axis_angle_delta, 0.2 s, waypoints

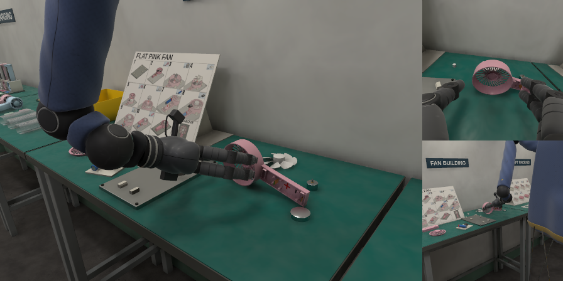R 739 76 75, 91 3 -41, 9 -99 12, 115, tips 0 -70 176, 15 68 178, -15 68 178. Base. Camera 359 -445 376, 52 78 -36, 81 -58 -7

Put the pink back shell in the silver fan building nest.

position: 0.8 0.1 -0.5; rotation: 0.16 -0.66 0.74 0.7; gripper: 11.0; thumb: 0.0 0.5 0.0; index: 0.0 -0.2 0.0; middle: 0.0 -0.3 0.0
base: 0.0 0.0 0.0
